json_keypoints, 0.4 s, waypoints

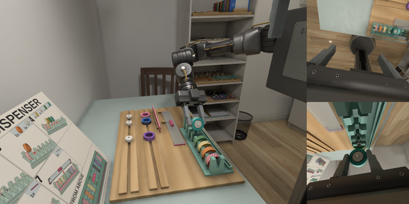R 435 -82 101, -5 73 -68, -98 -16 -10, 44. L 365 175 391, 0 0 -100, 0 -100 0, 110. Camera 607 422 389, -4 -93 -37, -100 6 -4
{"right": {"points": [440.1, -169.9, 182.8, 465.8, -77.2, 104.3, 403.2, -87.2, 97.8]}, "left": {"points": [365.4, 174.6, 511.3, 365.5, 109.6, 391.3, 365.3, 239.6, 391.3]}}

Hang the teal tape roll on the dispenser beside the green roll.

{"right": {"points": [436.0, -166.8, 169.1, 454.7, -77.7, 87.1, 404.9, -81.4, 87.0]}, "left": {"points": [365.3, 174.3, 511.2, 365.4, 109.4, 391.2, 365.2, 239.4, 391.2]}}
